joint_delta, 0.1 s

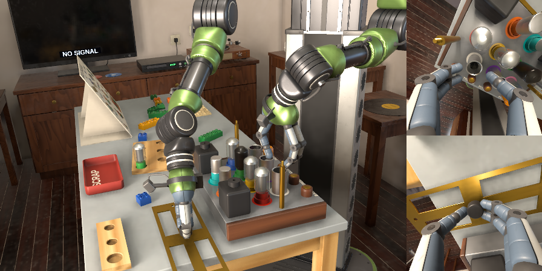R joints -8 25 34 41 -29 120, 603 -109 31, 0 0 -100, -79 -61 0, 21, tips 0 -19 145, 12 19 146, -12 18 146. L joints -20 -5 95 40 -87 94, 392 34 149, 0 0 -100, -25 -97 0, 43, tips 0 30 145, 12 -29 147, -12 -29 146. Torso joints 824. Base. Camera 1225 349 570, -78 -50 -38, -52 85 -6

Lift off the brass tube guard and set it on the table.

R501504487511506487504t500498500i500503500m500503500 L498506476501499473500t500500500i500500500m500500500 B500500500
